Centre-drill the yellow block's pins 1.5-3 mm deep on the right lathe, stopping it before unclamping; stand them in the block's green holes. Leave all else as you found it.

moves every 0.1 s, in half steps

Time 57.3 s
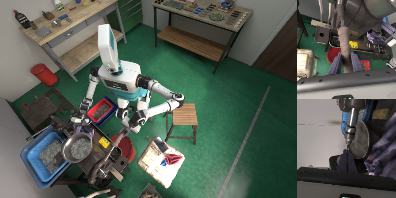C559 R344739308470540414527591533001e333766409 L432738318439577480424451543030e537703367

hold
R499500502502506501500
R498500503502510504500
R499498504504514505500
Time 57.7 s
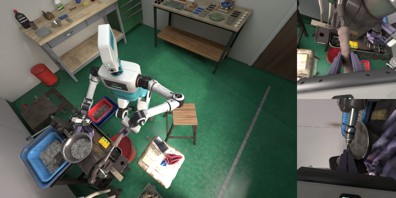C559 R344739308465541416526591533001e335765407 L432738318439577480424451543030e537703367

R499498504505518506500
R499498504507520507500e519480472
R499498504506522509500
R501498506508526510500
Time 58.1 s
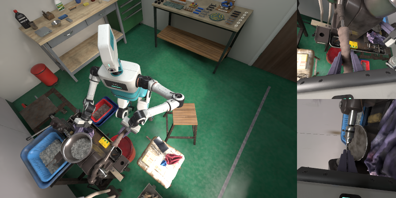C559 R344739309448542425526591533001e339761401 L432738318439577480424451543030e537703367

R503496509508524510500
R507494515505512506500
R515494517504500505500
R521494519509490511500
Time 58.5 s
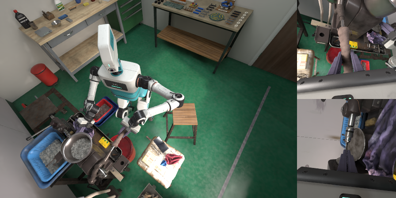C559 R347737313441542431523591536001e344758397 L432738318439577480424451543030e537703367

R524496519515484517500
R525498517518480520500e484490499
R529500515519478522500e484488499
R529500518519478522500e487490498
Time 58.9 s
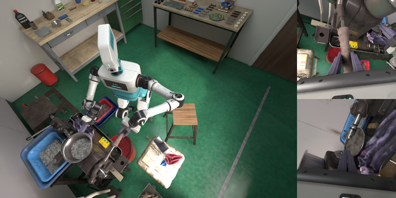C559 R352737316444542428504588548001e341757397 L432738318439577480424451543030e537703367

R528500516519478522500e489490498
R530502513520478521500e492490497
R534506511520478521500e493488495
R535508509519478522500e502496497
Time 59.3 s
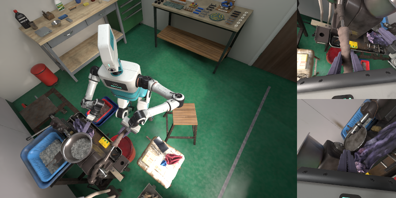C559 R360738319450543425477577560001e340754396 L432738318439577480424451543030e537703367

R536510508519478522500e518510498
R539516503520478521500e527512496
R543520498519478522500e521506495
R547524496519478522500
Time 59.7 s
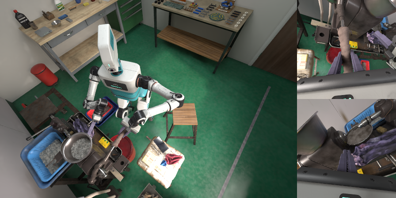C559 R369741320455546423454561564001e344756395 L432738318439576480424451543030e537703367

R548524494517478521500
R546528493517478521500
R544534492519478522500
R540540491520476521500
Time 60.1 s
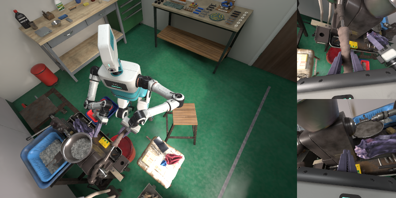C559 R380748318460550423434542562001e347755394 L432738318439577480424451543030e537703367

R534546489520476521500
R530554489519478522500
R527560489519478522500e496500502
R521568490520478521500e492502504
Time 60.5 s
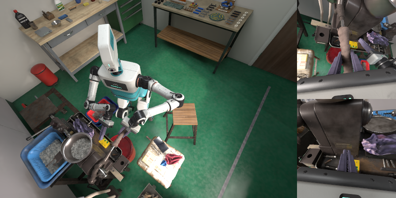C559 R386761315464554424418521554001e348755394 L432738318439577480424451543030e537703367

R517572490518478520500e493508507
R512568489516480518500e493508507
R507558490513482516500
R503542495509488511500
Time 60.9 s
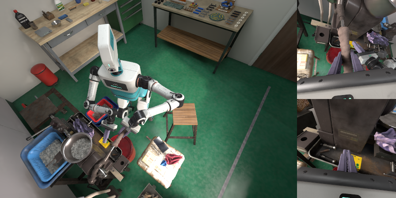C559 R388774313466558426410504544001e346756395 L432738318439577480424451543030e537703367

R504526498507492507500
R503512499
hold
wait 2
R498502499
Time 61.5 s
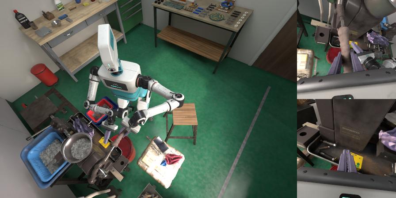C559 R389777313467559426409500540001e346757395 L432738318439576480424451543030e537703367

R498506499
R500510500
R500512500
R500508500
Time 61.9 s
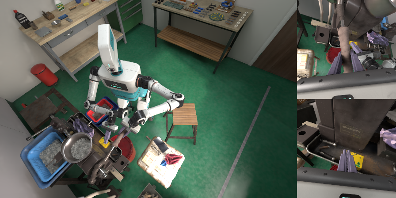C559 R389779313467559426409500541001e346758396 L432738318439576480424451543030e537703367

R500504500
R498502499
R498502499
R498502499497500501500
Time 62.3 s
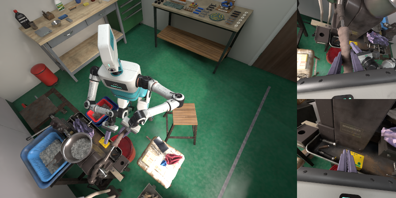C559 R389780313467559426409500541001e346758396 L432738318439576480424451543030e537703367

R498500499493500503500
R499500502488500504500
R501500503484500506500
R501500503483500508500
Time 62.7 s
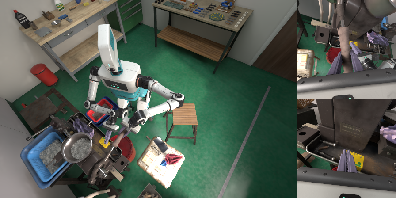C559 R389780313465551421409500541001e346760397 L432738318439576480424451543030e537703367

R501500503484500509500
R501500503
R499500502497500501500
hold
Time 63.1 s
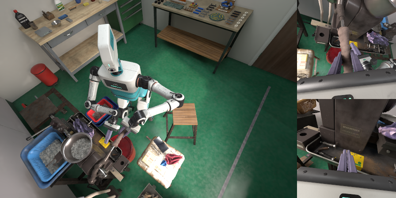C559 R389780313464544418409500541001e345761398 L432738318439576480424451543030e537703367

R500500500
hold
hold
R499500502493500503500
R501500503487500505500e497500501
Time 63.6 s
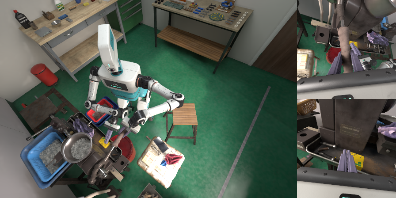C559 R389780313463541417409500541001e345761399 L432738318439576480424451543030e537703367

R502502504484500509500
R501502503485500507500
R501506503491500503500
R499506502496500502512
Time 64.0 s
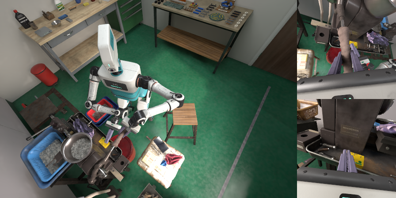C559 R390781314461531413409500541001e345762399 L432738318439576480424451543030e537703367

R499504502
hold
hold
hold
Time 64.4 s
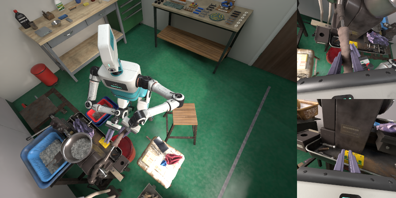C559 R389781314461531413409500541013e345762400 L432738318439576480424451543030e537703367

hold
hold
hold
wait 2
R498490499
